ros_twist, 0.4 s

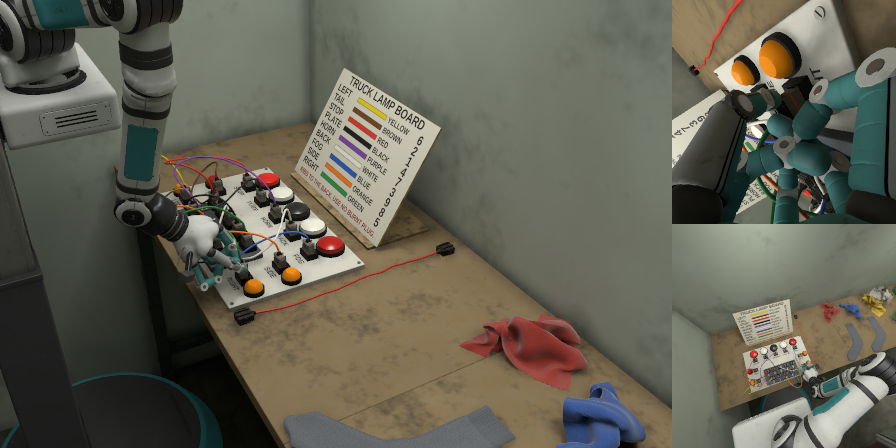R 315 -247 61, 69 -11 -72, 1 99 -15, 15, tips 0 -18 150, 25 -10 108, -4 -5 134, -7 20 145, 20 6 93. Base. Camera -78 -1348 894, 42 73 -54, 87 -49 1

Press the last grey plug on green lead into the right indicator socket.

twist: {linear: {x: 0.001, y: 0.001, z: -0.012}, angular: {x: 0.01, y: 0.14, z: 0.00}}
gripper: {position: 0.000}
thumb: {thumb_x: 0.000, thumb_y: 0.000, thumb_z: 0.000}
index: {index_x: 0.000, index_y: 0.000, index_z: 0.000}
middle: {middle_x: 0.000, middle_y: 0.000, middle_z: 0.000}
ring: {ring_x: 0.000, ring_y: 0.000, ring_z: 0.000}
little: {little_x: 0.000, little_y: 0.000, little_z: 0.000}
cmd_vel: {linear: {x: 0.000, y: 0.000}, angular: {z: 0.000}}
